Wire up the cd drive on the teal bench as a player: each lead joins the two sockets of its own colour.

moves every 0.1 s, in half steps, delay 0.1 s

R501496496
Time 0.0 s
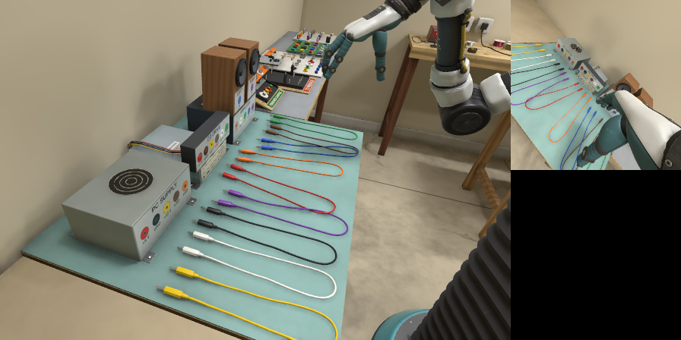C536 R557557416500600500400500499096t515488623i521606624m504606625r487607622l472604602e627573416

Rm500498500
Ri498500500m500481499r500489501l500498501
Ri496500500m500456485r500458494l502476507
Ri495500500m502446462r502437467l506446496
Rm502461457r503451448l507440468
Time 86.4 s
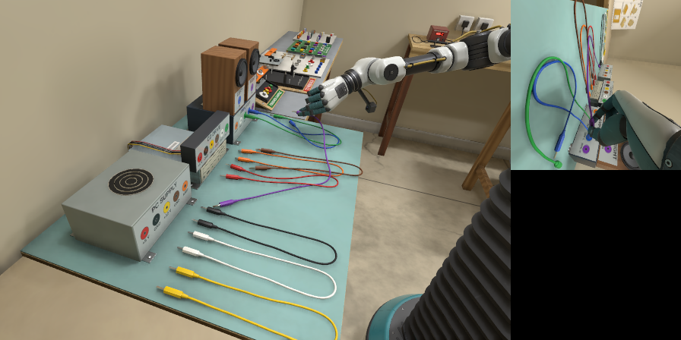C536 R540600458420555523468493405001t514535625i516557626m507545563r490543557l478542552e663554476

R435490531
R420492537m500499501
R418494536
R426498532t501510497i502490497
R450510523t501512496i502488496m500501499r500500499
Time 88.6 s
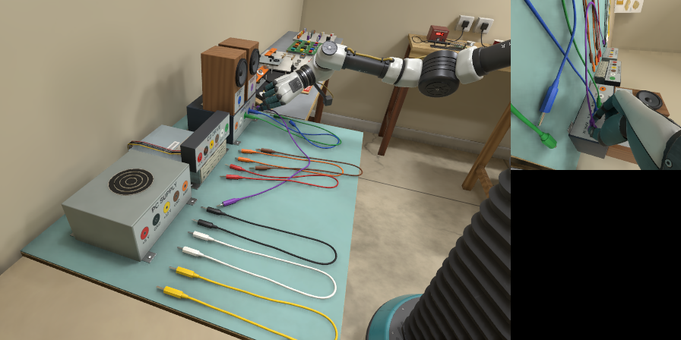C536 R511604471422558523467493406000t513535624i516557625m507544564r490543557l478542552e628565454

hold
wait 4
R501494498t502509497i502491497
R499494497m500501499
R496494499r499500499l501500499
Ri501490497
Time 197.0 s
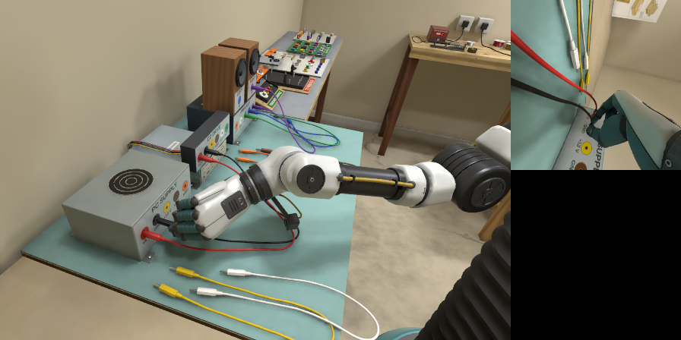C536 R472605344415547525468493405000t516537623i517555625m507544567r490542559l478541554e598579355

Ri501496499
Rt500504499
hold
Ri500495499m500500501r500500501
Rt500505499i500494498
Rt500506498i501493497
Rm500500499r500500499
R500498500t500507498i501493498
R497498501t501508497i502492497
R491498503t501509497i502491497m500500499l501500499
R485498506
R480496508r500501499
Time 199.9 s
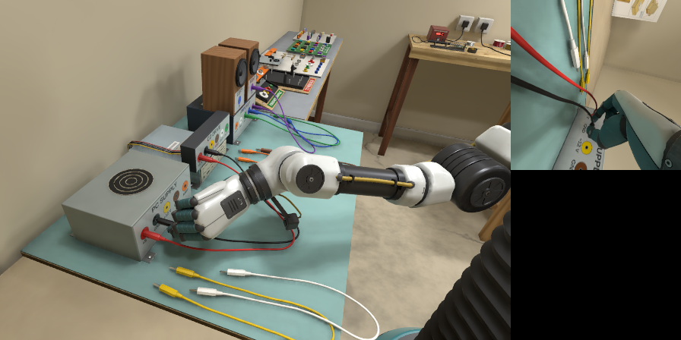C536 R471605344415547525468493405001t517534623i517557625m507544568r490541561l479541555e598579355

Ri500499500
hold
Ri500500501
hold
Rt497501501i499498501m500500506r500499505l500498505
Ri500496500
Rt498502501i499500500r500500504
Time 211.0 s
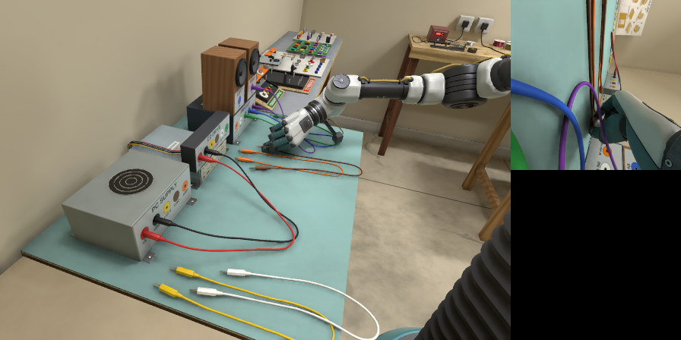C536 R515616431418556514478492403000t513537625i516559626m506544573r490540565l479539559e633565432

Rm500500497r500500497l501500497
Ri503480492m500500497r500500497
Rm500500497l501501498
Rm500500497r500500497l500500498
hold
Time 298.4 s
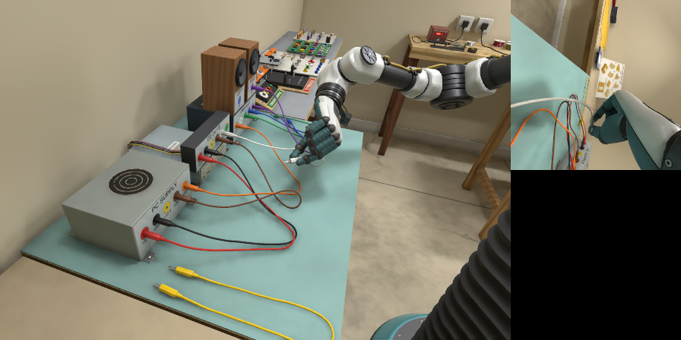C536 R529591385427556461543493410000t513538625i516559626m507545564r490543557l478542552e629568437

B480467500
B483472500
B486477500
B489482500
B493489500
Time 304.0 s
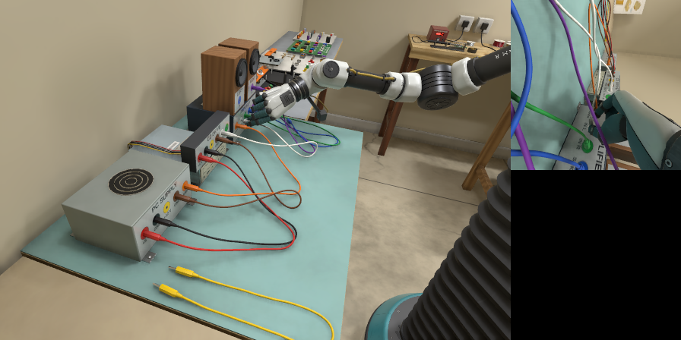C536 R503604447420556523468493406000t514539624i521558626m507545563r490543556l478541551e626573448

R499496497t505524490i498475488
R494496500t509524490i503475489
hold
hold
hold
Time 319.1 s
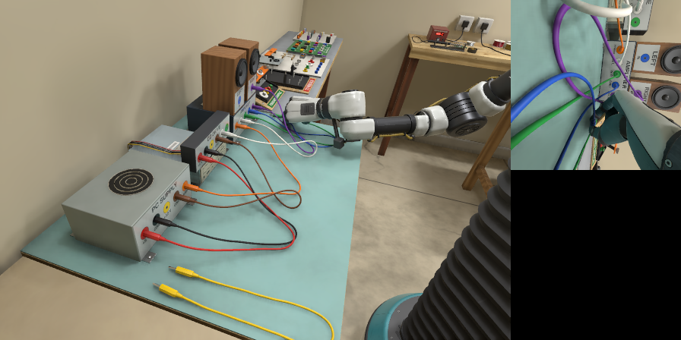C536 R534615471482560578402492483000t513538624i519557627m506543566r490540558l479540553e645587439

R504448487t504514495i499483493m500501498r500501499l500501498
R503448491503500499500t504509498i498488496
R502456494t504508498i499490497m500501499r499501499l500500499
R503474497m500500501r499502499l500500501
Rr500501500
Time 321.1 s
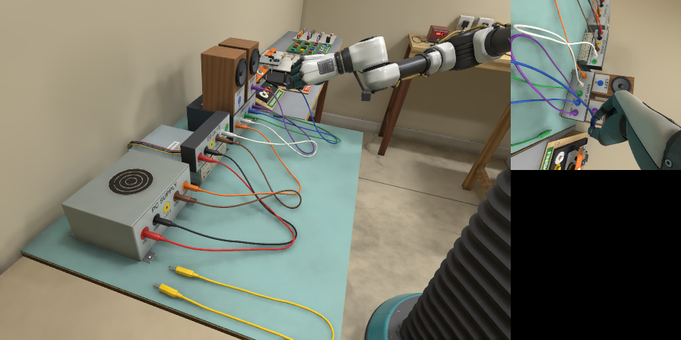C536 R531583464445558560423493437000t513535625i516557627m506544564r490542557l478542552e652554474

R468488470501462503500t501510497
R468492470501462503500t501511497
R466494468501464503500t502513496i501488496
R465498467502464501500t502512496i501489496m500501499r500501499l501500499
R461504464502464501500t502510497i501490497l501500500
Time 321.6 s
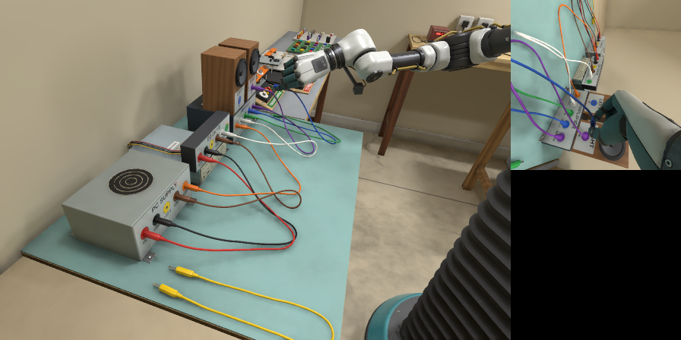C536 R523582457429556542445492417000t513535625i516556626m506544564r490542557l478542552e648555473

R457506458500464500500t503511497i502488496
R453512453500474500500t503513496i502487495
R444516446499484502500t503515496i503485495
R449518451t503514496i502487496l500500499
R458510469t502510497i501491497
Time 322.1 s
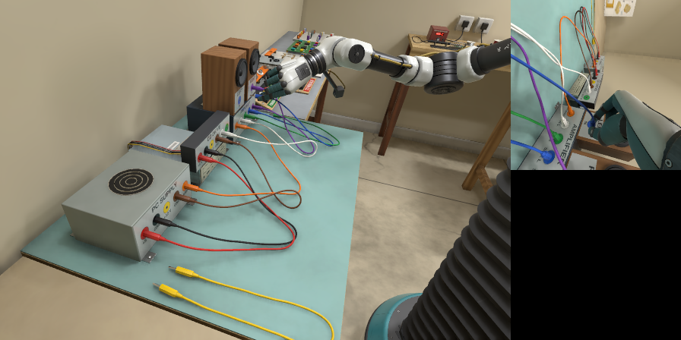C536 R509586444420556522468492406000t513536625i517556626m506545563r490543556l479542551e634567460

R475502487503500499500i501490496l500500501
R491498497m500499501r499499501
R500496500i502490497
hold
hold
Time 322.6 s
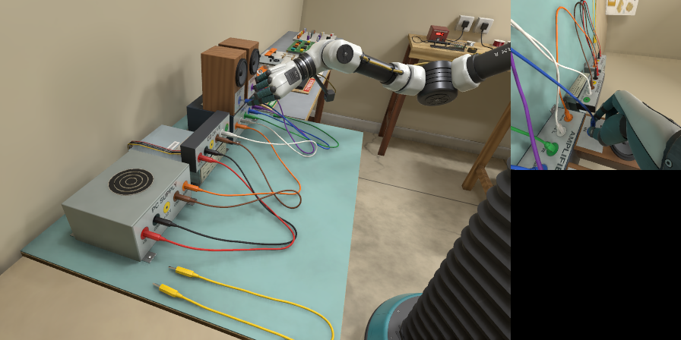C536 R504587442420556523468493405000t513535625i516557626m506544564r490542557l478542552e627571451

hold
R498500499498506499500
R496502501499510497500
R496500501499508497500
R496496501
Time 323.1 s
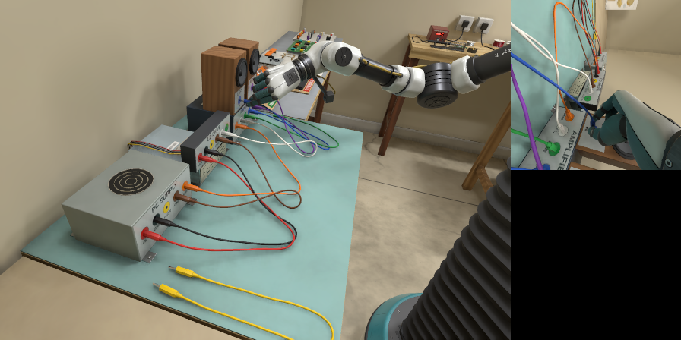C536 R503588442422557526464493407000t513535625i517557626m506544564r489542557l478542552e626572449

R496496501
R494496500
R496496501t503512497i501488496
Rt503513496i502487495m500500499r500501499l500500499
Rt502515496i502485495
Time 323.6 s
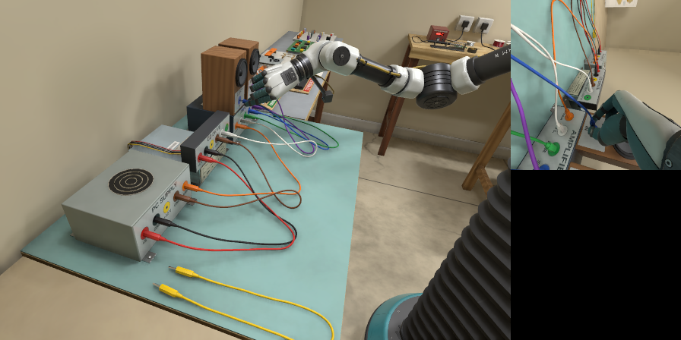C536 R502588442422558526463492407000t514535625i516556626m506544564r489542557l478542552e625572448

Rt502517495i502484494m500501499
Rt502518494i502483493
R497496501t503519494i503482493
R495496503
R493496502t503519493r500500499
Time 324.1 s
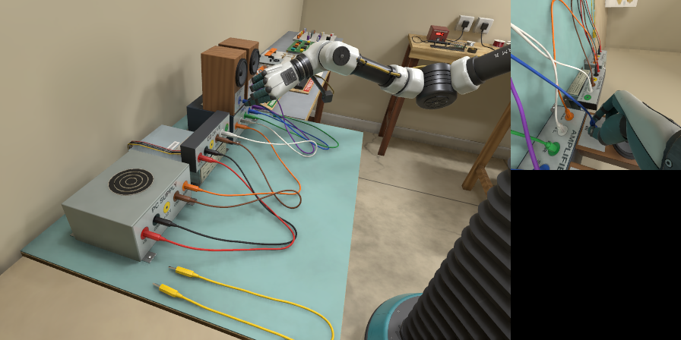C536 R502588442422558526464492407000t514536625i516556626m506545563r490543556l478542551e625572448

hold
hold
hold
R495496503t503520493i503479492
R492496504t503522492i504478491
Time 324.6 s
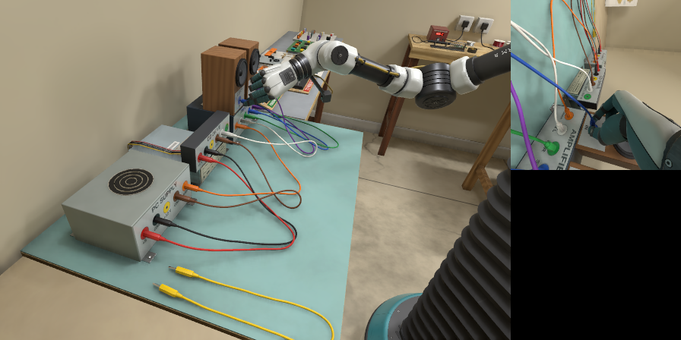C536 R501588442422557526463492407000t514536625i517556626m506545563r490543556l478542551e624572447

R491498503i501478490
R486500504i500478490
R484496505i504478490
R483496507
hold
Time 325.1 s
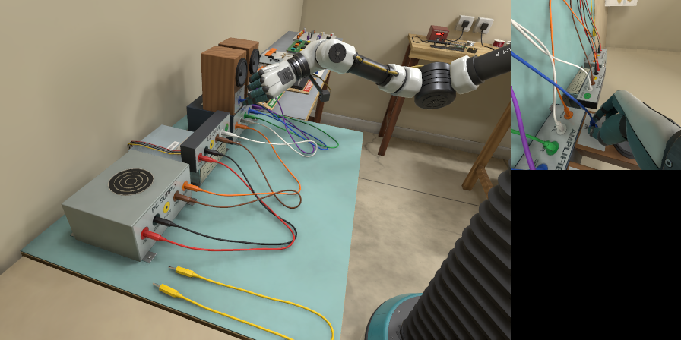C536 R500588443423558526464492407000t514536625i516555626m506545563r490543556l478542551e622571446

R485498506
hold
hold
hold
R496498501t502518494i503484494
R500496500t501506498i501494498
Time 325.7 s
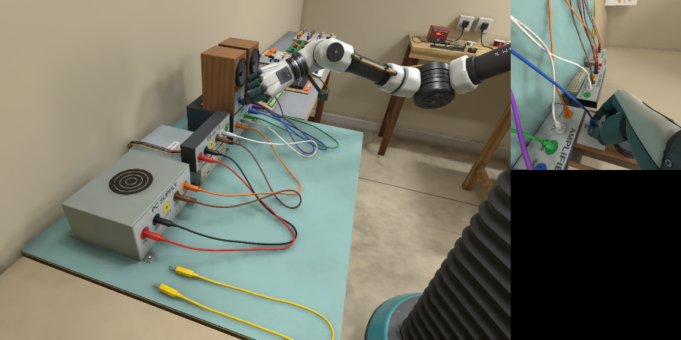C536 R499588443422558526464492407000t514535625i516555626m506545563r490543556l478542551e621571446

R507486498t500499500i500501500
R516476497t500497500i499503500
R528464503t500495500i499504500
R540462513i499507499m500498503r500498504l501498502
R547472537500496500500t501497499i499505499m500499504r500499504l500499503
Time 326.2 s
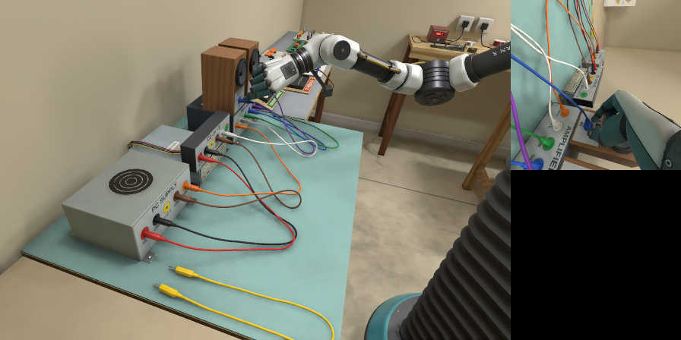C536 R502583444422557526463493407006t514531625i516560626m506545563r490543556l478542551e625570450

R548488560500492500500m500500505r500498507l501498506
R547496575501488503500t501500500m500500504r500500504l500500504
R546498576501488503500m500498505r500500503l501500502
R545500574500488500500t500501500m500498504r500500502l501500502
R542504569500488500500m500499503r500500502
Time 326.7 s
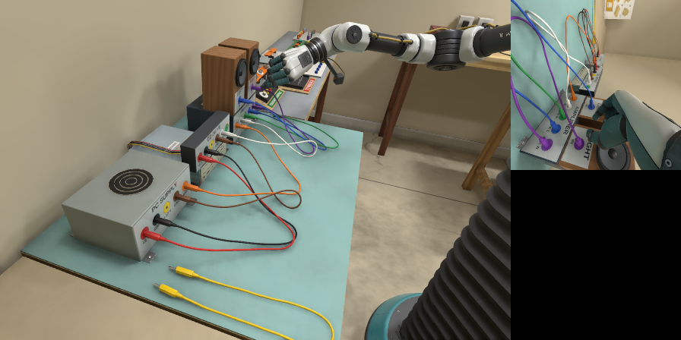C536 R514581461420556520471493405009t515530625i515564625m506543571r490541563l478540557e637554470

R541512568499488502500r500500502l500500502
R540532564499490502500m500501502l500500501
R537550559500492500500r500499501
R532560544
R523558531
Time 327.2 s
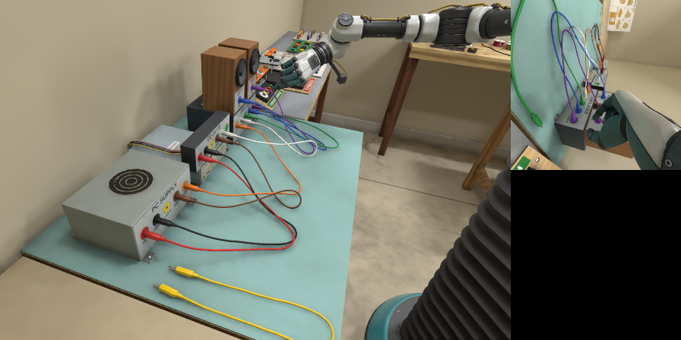C536 R523590478418556514479493402008t515530624i515564625m507543574r490541566l478539559e641540477

R515544518
R511530510500500500500
R507512504
hold
hold
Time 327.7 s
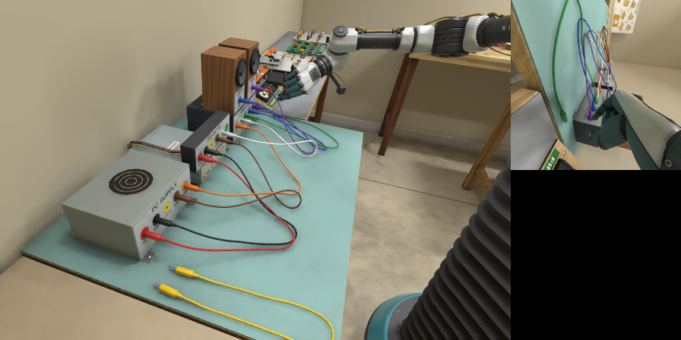C536 R526599483418556513480493402008t515530624i515564625m507543574r490540566l478539559e640546475

hold
R503508497
R503522497500502500500
R504538495500506500500
R503546497500506500500
R503550497500504500500
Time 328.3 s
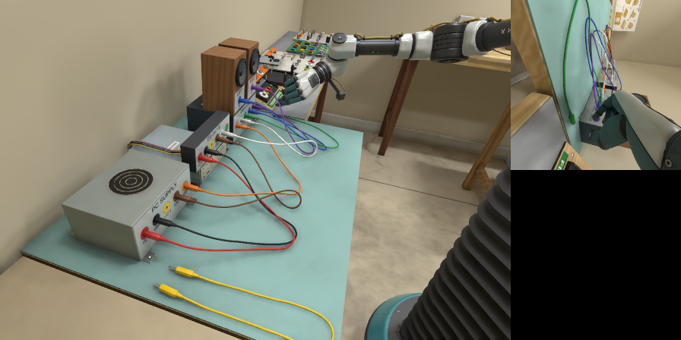C536 R526606482418556515477493403008t515530624i515564625m507543574r490540566l478539559e640550473

R503546497500502500500
R503536497
R503522497
hold
hold
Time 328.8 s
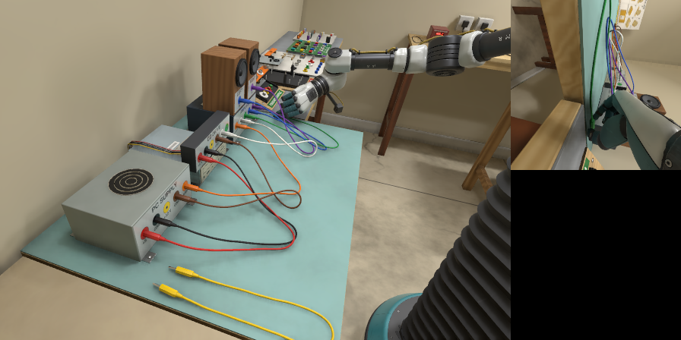C536 R526616482418556516476493403008t513531624i515564625m507543574r490540566l478539559e637557468

R503500499t503499500
hold
Rt504499501
Rt504503501i501496500
Rt503503501
Rt503504500i501496500
Rt502506500i500495500
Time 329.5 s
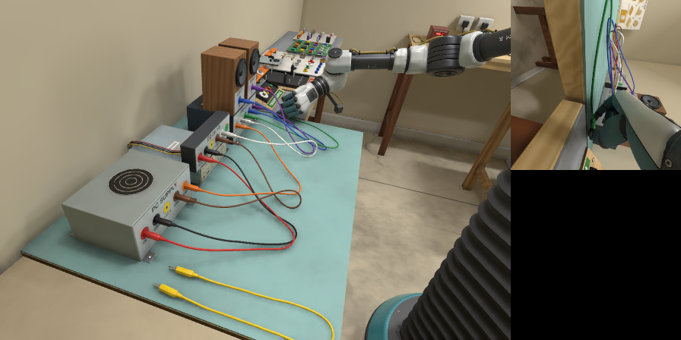C536 R527616483418556516476493403005t512532624i516562625m507543574r490540566l478539559e636557468

Ri500495500
Rt503506500i501494500
Rt503502499i501497499
Rt503508497i502491497m500500499r500500499
Rt503513495i502485494m500500497r500500497l501500497
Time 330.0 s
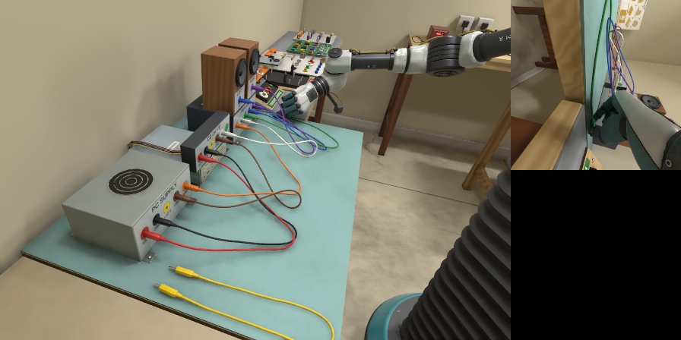C536 R527616483418556516476493403000t513536625i516560626m507543574r490540566l478539559e636557468

Rt503516494i503482493
Rt503515495m500500497r500500497
Rm500500497r500500497l501500498
Rm500500497l500500498
Rm500500497r500500497l500500498
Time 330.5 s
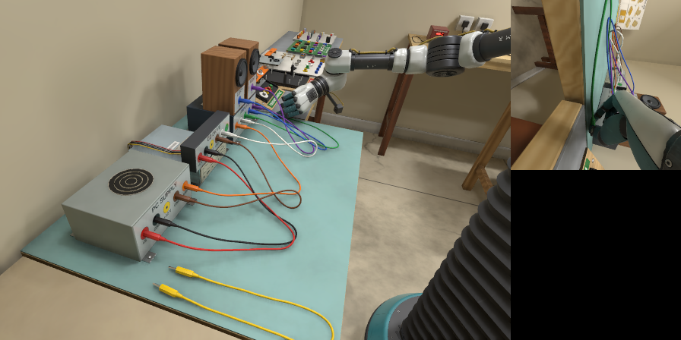C536 R526616482418556516476492403000t513538624i516559626m507543569r490540561l479540555e636557468

Rm500500497l500500498
Rm500500497r500501497l500501498
R503498499
R503486497501500498500m500500497r500501498l500501498
R503466497501500496500
R502440494499500496500t502512496i502486495m500501498r500501499l500501499
R502420488499500496500t502508498i502491497
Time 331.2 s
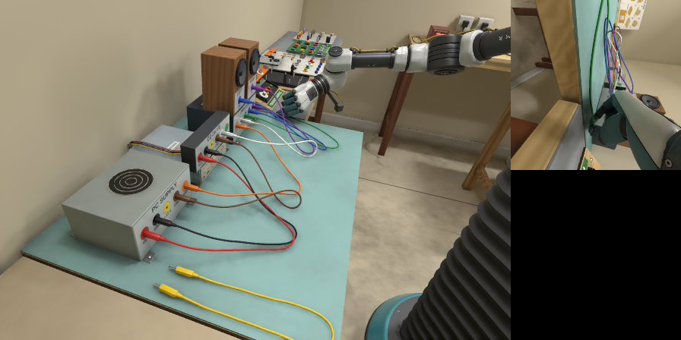C536 R527614482419557516476493403000t513538624i516558625m507544564r490541557l478541551e638556469

R501412477498500493500t501506498i501492497r499502499
R502410469497500491500i501492498m500500501r499501500
R500412462497500491500l501500501
R500416456497500491500t501508498i501493498r500500501
R500426443497502491500
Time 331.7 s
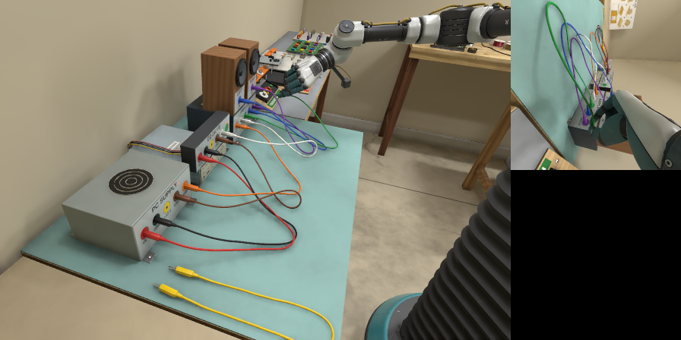C536 R527593477423562515475493403000t514536624i516558626m507544563r490542556l478542551e642538478

R502440431499502491500
R502466425498502493500
R502484425498502493500
R502498429
R502502431499502497500
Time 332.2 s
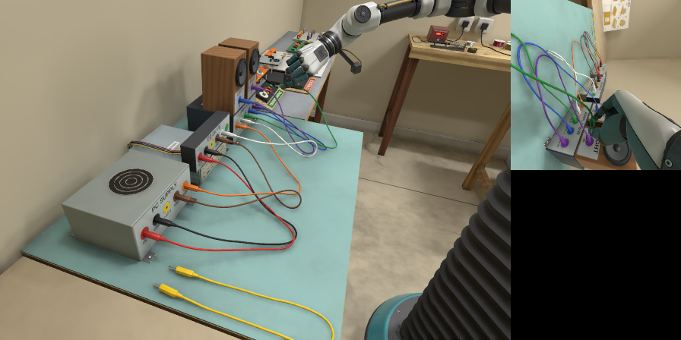C536 R527582460429568515473493404000t513536624i516558626m507544564r490542557l479542552e641521481

R501504433
R499508426t501509497i502491497
R501512416499504502500r500500499l500500499
R501518410501504504500t501508498i501493498
R501522410502504507500
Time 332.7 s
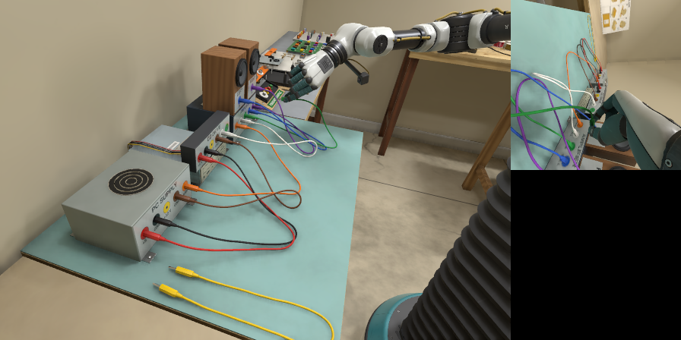C536 R527584441430570516471493404000t513537624i516558626m507544564r490542557l478542552e644548475

R499530413503504509500l500500501
R499540420503504509500r500500501
R497548432505502510500
R492552447505502510500
R470542469503502509500
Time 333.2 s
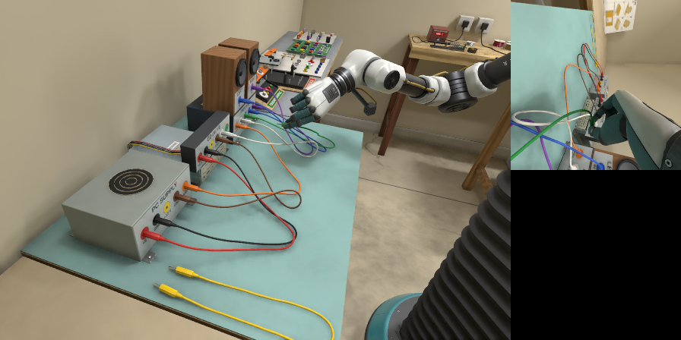C536 R527593420426564519469493405000t513537625i516558626m507544564r490542557l478542552e644579451

R445526488503502509500
R425508503503502509500i501492497
R418496511502500507500t501509497i502490497r500501499
R419488515503500505500t501511496i502489496l501500499
R423486517t501513496i502488496m500501499
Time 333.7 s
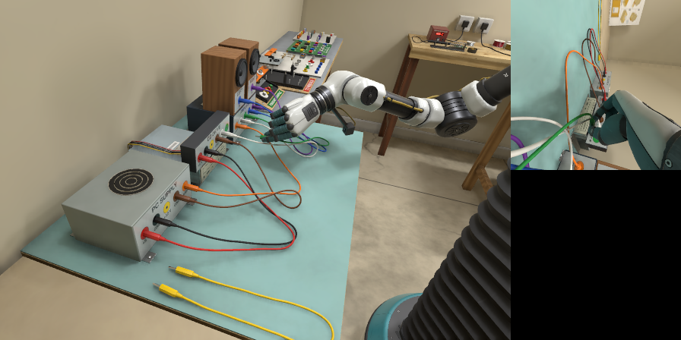C536 R512599418421557522468493405000t513537625i516558626m507544564r490542557l478542552e634585435

R437486513501500503500t502514495i502486495r500500499l500500499
R455488508t502516494i502485494
R475492504t503515495
Rt502510497i501490497
R500494500t502507498i501493498
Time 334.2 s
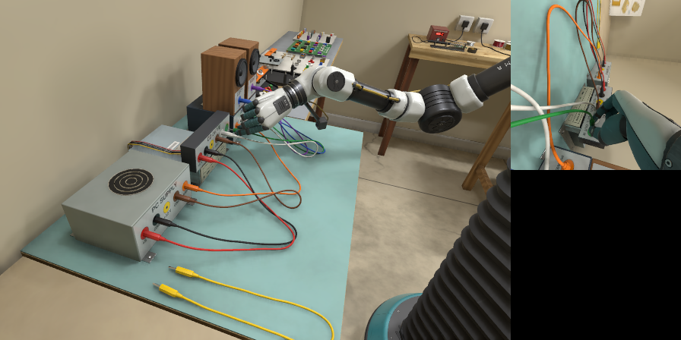C536 R496598421420556523468493405000t513537624i516558625m507545563r490543556l478542551e620579429

Rm500499501
Rr500500501l501500501
hold
hold
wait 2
R503498499499508502500t502509497i501491497
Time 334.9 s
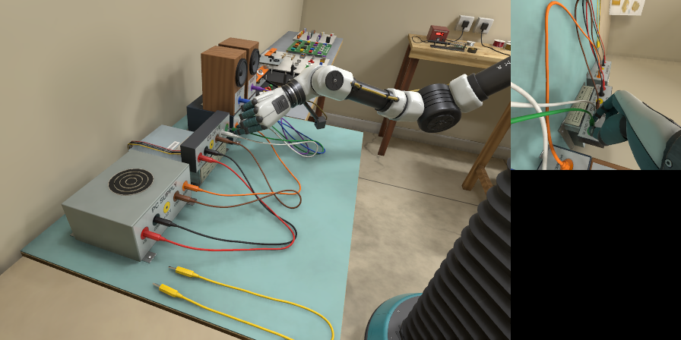C536 R496597421420556523468493405000t513537624i516558626m507544564r490543557l478542552e619579429

R503498499501514503500t502511496i501489496r500500499
R501496496503518503500l500500499
R499494497503518505500m500501499
R501496498503518505500
R501496498503516505500
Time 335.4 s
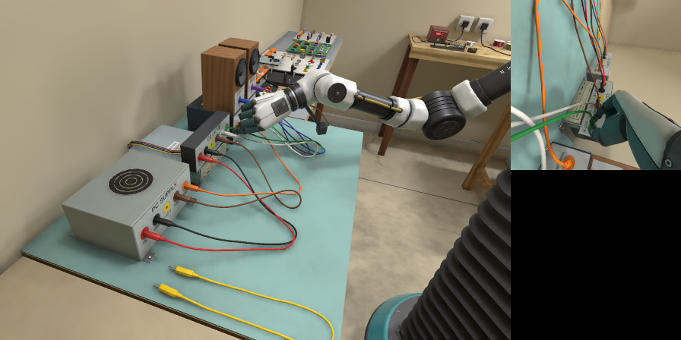C536 R496597421422554533457493410000t513537624i516558625m507545563r490543556l478542551e621582425

R496496499501510503500
R493496502
R491496503
R490496505t502513496i502489496
Rt501515495i502487495
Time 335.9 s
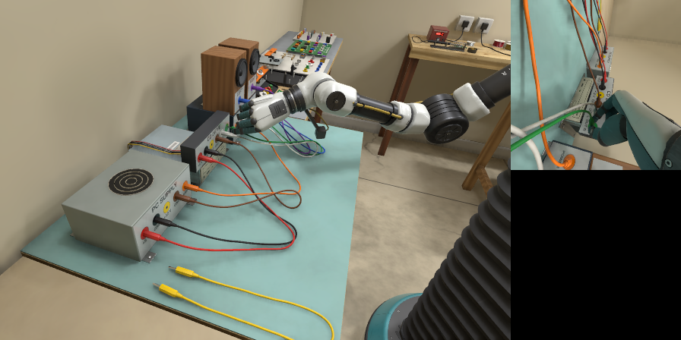C536 R495598422424553538451493413000t515537624i516557625m507545563r490543556l478542551e620583421

Rt500518494i503484494
Rt500520493i503482493
Rt500522491i504480491
R494494504t500524490i504477490
Rt499522491i504478491
